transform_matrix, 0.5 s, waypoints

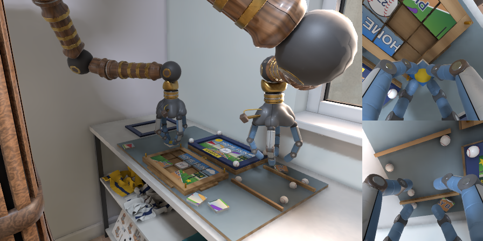R 651 -253 116, 2 -11 -99, 88 47 -3, 61, tips 0 -39 179, 41 0 179, 0 41 179, -41 0 179. L 506 141 78, 0 0 -100, -100 2 0, 27, tips 0 23 177, 25 1 179, 0 -24 178, -25 0 178. Base. Camera -49 -713 488, 55 78 -31, 82 -58 0
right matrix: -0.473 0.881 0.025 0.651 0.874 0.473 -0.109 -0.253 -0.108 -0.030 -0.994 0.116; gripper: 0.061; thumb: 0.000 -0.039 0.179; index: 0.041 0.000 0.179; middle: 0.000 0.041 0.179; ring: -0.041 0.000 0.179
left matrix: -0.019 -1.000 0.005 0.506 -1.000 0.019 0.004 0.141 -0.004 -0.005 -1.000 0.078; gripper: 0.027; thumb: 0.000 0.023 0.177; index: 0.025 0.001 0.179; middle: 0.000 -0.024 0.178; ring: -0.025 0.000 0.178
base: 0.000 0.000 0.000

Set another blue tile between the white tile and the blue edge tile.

right matrix: -0.133 0.991 0.010 0.523 0.990 0.133 -0.052 -0.252 -0.053 0.003 -0.999 0.115; gripper: 0.037; thumb: 0.000 -0.026 0.176; index: 0.026 0.000 0.175; middle: 0.000 0.025 0.175; ring: -0.026 0.000 0.175
left matrix: -0.002 -1.000 -0.005 0.511 -1.000 0.002 0.004 0.096 -0.004 0.005 -1.000 0.062; gripper: 0.013; thumb: 0.000 0.004 0.166; index: -0.005 0.000 0.159; middle: 0.000 0.006 0.158; ring: 0.005 0.000 0.159
